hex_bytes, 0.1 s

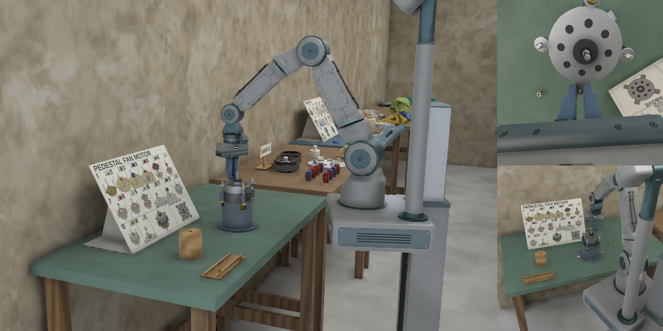R -55 457 1988, -1 100 1, -83 0 -56, 10. Base. Camera 1450, 0 21 98, 100 -1 0

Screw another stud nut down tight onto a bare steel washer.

8008008077FE802A38EBD800800800
